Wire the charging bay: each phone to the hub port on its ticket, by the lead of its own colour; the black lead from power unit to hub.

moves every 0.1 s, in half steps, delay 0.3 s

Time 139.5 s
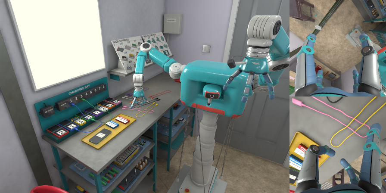C525 R488663559500600500580500440021t500483611i591500613m500517611r405500610e504569617 L593568397500600501417500555126t500573623i573500623m500427623r427500623e642547440

B441500502
B447500502
B455500502
B464500502
B474500502
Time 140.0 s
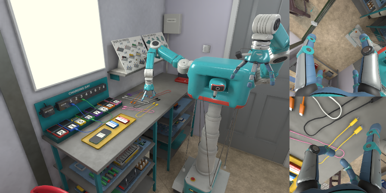C525 R508663588500600499580500440021t500483611i591500613m500517611r405500610e523569646 L613567427500600500417500555126t500573623i573500623m500427623r427500623e661547469

B485500502
hold
hold
hold
hold
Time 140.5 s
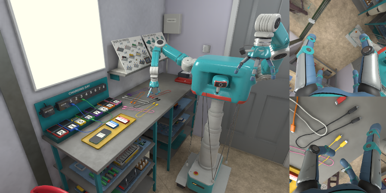C525 R518663603500600499581500441021t500483611i591500613m500517611r405500610e532569660 L623567441500600500417500555126t500573623i573500623m500427623r427500623e671547483

hold
hold
hold
hold
hold
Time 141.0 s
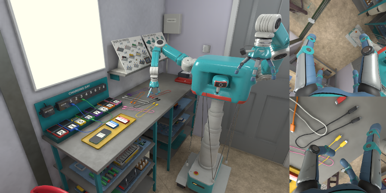C525 R518663602500600500581500441021t500483611i591500613m500517611r405500610e532569660 L623567441500600500416500555126t500573623i573500623m500427623r427500623e672547484

hold
R500510506t500493500m500507500
R497524508t500486501m500515502
R496536511t500484506m500522510
R497542515500502500500t500479512m500522512
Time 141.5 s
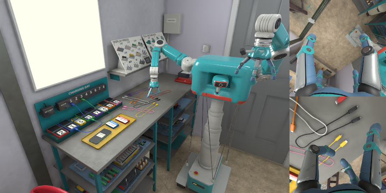C525 R517663602500600500581500441021t500483611i591500613m500517611r405500610e532569660 L623568441500600500416500555126t500573623i573500623m500427623r427500623e671547484

R498538513
R498530510m500507503
R500514506t500497501
hold
R501498502
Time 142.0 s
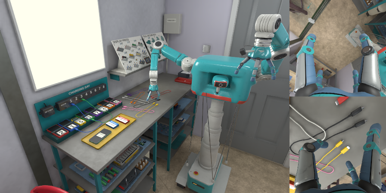C525 R516673605500600500580500440071t500458622i591500613m500543623r405500610e529572658 L623568441500600500416500555126t500573623i573500623m500427623r427500623e671547484

hold
hold
hold
R494508511509510511500
R487520522517520520500
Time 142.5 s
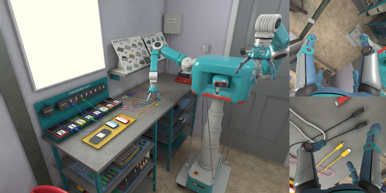C525 R516675605500600500580500440076t500455623i591500613m500544623r405500610e528572657 L623568441500600500416500555126t500573623i573500623m500427623r427500623e671547484

R485526523517522520500
R489526518515518514500
R495524510509510508500
R504518502
R513510494
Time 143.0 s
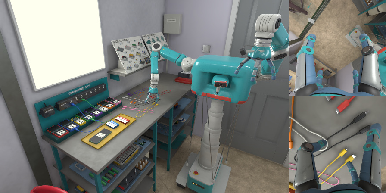C525 R514679609490599509572514432076t500455623i591500613m500544623r405500610e526575655 L623568441500600500416500555126t500573623i573500623m500427623r427500623e671547484

R516502488
R518500487
R515498490
R509498495m500502500
hold
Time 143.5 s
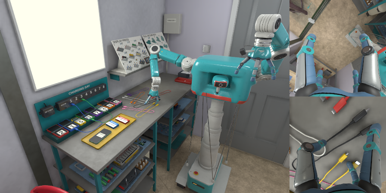C525 R515683609487598514569519430075t500455623i591500613m500544623r405500610e522580652 L623568441500600500416500555126t500573623i573500623m500427623r427500623e671547484

hold
hold
hold
R503500500m500502501
hold
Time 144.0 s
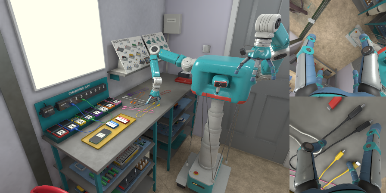C525 R517684607487598514569519430075t500455623i591500613m500544623r405500610e522580652 L623568441500600500416500555126t500573623i573500623m500427623r427500623e671547484

R501500502
R501500502501500502500
Rm500504500
R500500503500500500500t500504498i505500496m500497497r499500499
R498500501499500498500t500509493m500488488
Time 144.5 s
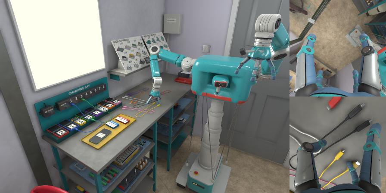C525 R517684607487598514569519430074t500455623i591500613m500543623r405500610e522581652 L623568441500600500416500555126t500573623i573500623m500427623r427500623e671547484

R499498498498500494500t500512490m500487489
R499494496495500491500t500512491m500489492
R497494497494502490500t500509494m500489497
R497496497495502491500m500490499
R499496498493500492500t500503499m500494499
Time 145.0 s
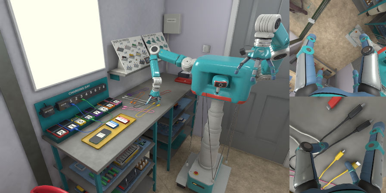C525 R517684607489599513569517430055t500464617i595500610m500533614r405500610e522580652 L623568441500600500416500555126t500573623i573500623m500427623r427500623e671547484

R500498497492500494500t500503500m500494500
R501500502495500494500t500506500m500496500
R503500500495500494500t500507500
R502500499493500495500
R502502499495500497500t500501500
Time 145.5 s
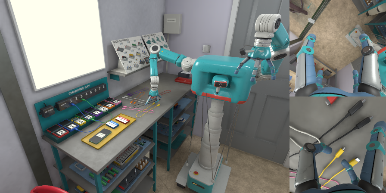C525 R517683606497600507569507428034t500474611i596500609m500521611r405500610e523579653 L623568441500600500416500555126t500573623i573500623m500427623r427500623e671547484

R501502502497500497500t500502498i499500500m500493497r499500499
R503502500t500502500i500500499m500499500r498500498
R503502500499500498500t500503498i499500500m500495497r499500499
R503502500t500501501i503500497m500503501r497500497
R500502500t500500501i503500497
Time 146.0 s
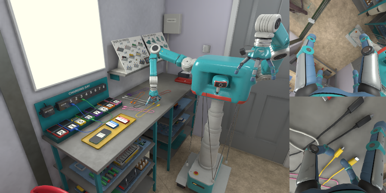C525 R517684605501600503570501428024t500480611i596500609m500517611r405500610e523578653 L623568441500600500416500555126t500573623i573500623m500427623r427500623e671547484

R502504499
R503506500
R503510500
R501514502
R500514503i505500495
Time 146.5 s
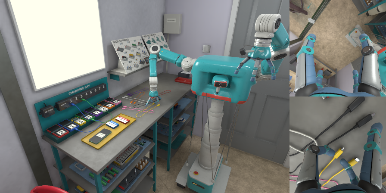C525 R517686605502600502570500428022t500482611i593500612m500517611r406500610e523579653 L623568441500600500416500555126t500573623i573500623m500427623r427500623e671547484

R500510500
Ri503500497r498500498
Ri503500497 L501498502
hold
Rt500499501
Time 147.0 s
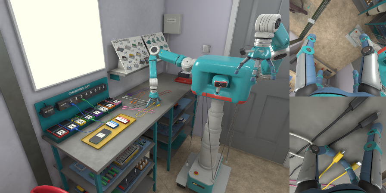C525 R517689605502600502570500428022t500482611i593500611m500518611r405500609e521581652 L623568441500600500416500555126t500573623i573500623m500427623r427500623e671547484

Rt500503501m500497501
R500500500t500504501m500496501
R500498500t500504500r499500499
Rt500504500m500495500
Rt500504500m500495500
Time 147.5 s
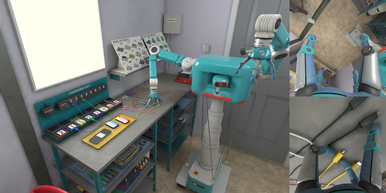C525 R517689605502600502570500428021t500483611i592500612m500517611r405500609e521581652 L623568441500600500416500555126t500573623i573500623m500427623r427500623e672546483

Rt500504500m500495500
Rt500505500m500495500
Rt500503497i503500497m500494496
Rt500507493i501500499m500487490r502500502
Rt500511490i498500502m500482484r505500504
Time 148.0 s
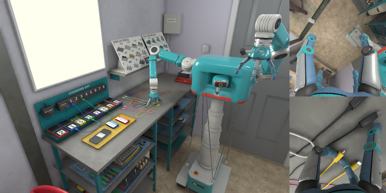C525 R517689605502600502570500428009t500489611i592500612m500511611r405500610e521581652 L623568441500600500416500555126t500573623i573500623m500427623r427500623e672546483

Ri496500503m500484486r507500506
Ri496500503m500484487
Ri496500503r506500504
Ri495500503r507500505
R501492502502498499500
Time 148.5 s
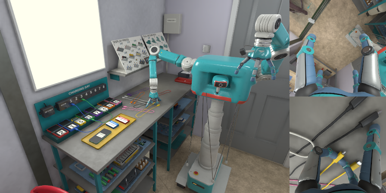C525 R517689605502600502570500428005t500491610i590500614m500509610r406500610e521581652 L623568441500600500416500555126t500573623i573500623m500427623r427500623e672546483

R503482500502496499500
R505474496505488496500i495500503r505500504
R506466489506478495500i494500503r506500504
R511466480511462491500
R516470470516446488500i495500502r506500504
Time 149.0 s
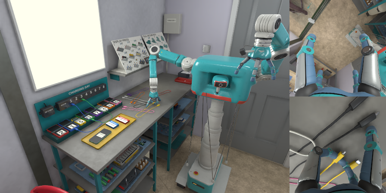C525 R517687605502600502571500429005t500491610i585500617m500509610r411500614e522580652 L623568441500600500416500555126t500573623i573500623m500427623r427500623e672546483

R518474466519436489500i495500502r506500503
R520474465522432492500
R521474463525432495500e468532441
R521476463524432498500r504500502
R520478465523434499500
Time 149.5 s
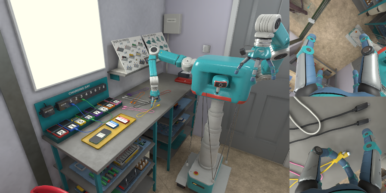C525 R521679599506598516593500463005t500491610i577500621m500509610r418500619e519583648 L623568441500600500416500555126t500573623i573500623m500427623r427500623e672546483

R518480469520442501500
R515482477515454503500 L501496502
R511486485511468504500
R506494495505484503500
R502498499
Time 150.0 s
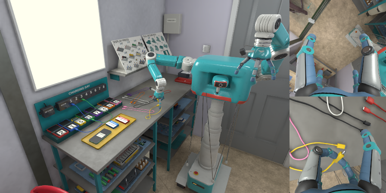C525 R526674589491592537597499525005t500491610i575500622m500509610r424500622e511592631 L623568441500600500416500555126t500573623i573500623m500427623r427500623e672546483

R501498502
hold
hold
hold
B502500501
